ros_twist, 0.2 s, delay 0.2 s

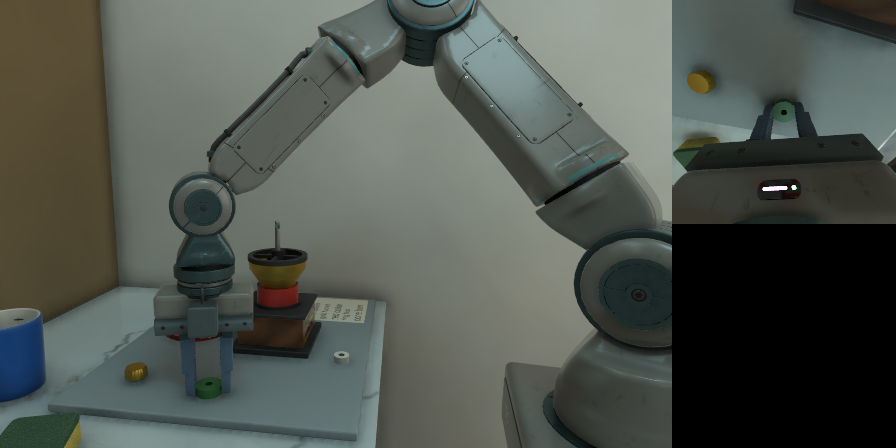R 535 37 27, 0 0 -100, -91 -41 0, 31. Camera 258 504 316, 24 -96 -17, -97 -25 1

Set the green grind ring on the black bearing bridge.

twist: {linear: {x: 0.000, y: -0.001, z: 0.252}, angular: {x: 0.00, y: 0.00, z: 0.00}}
gripper: {position: 0.021}
